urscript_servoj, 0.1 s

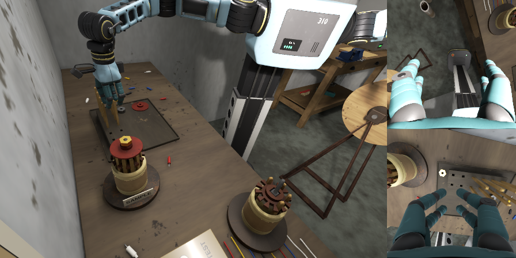R joints 80 111 -91 84 -85 80 -63, 258 -662 1034, 0 1 -100, -80 -59 -1, 17, tips 19 -17 131, 19 17 131, -19 17 131, -19 -17 131. L joints 122 43 -95 104 -63 101 -28, 421 150 1259, 0 0 -100, 0 -100 0, 112, tips 19 66 131, 19 -66 131, -19 -66 131, -19 66 131. Torso joints 808. Base. Camera 819 -469 1390, -76 13 -63, 7 99 11
servoj([1.4000, 1.9317, -1.5962, 1.4742, -1.4854, 1.3924, -1.1033]) # right
rq_move(216) # right
set_thumb([0.019, -0.017, 0.131]) # right
set_index([0.019, 0.017, 0.131]) # right
set_middle([-0.019, 0.017, 0.131]) # right
set_ring([-0.019, -0.017, 0.131]) # right
servoj([2.1269, 0.7515, -1.6534, 1.8104, -1.1065, 1.7553, -0.4840]) # left
rq_move(0) # left
set_thumb([0.019, 0.066, 0.131]) # left
set_index([0.019, -0.066, 0.131]) # left
set_middle([-0.019, -0.066, 0.131]) # left
set_ring([-0.019, 0.066, 0.131]) # left
set_torso([0.808])
set_base([0.000, 0.000, 0.0000])

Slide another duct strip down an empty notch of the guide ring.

servoj([1.4233, 1.9304, -1.6563, 1.2534, -1.4459, 1.3690, -1.2065]) # right
set_thumb([0.019, -0.016, 0.131]) # right
set_ring([-0.019, -0.018, 0.131]) # right
servoj([2.1260, 0.7511, -1.6542, 1.8103, -1.1076, 1.7549, -0.4844]) # left
set_base([0.000, 0.000, -0.0001])
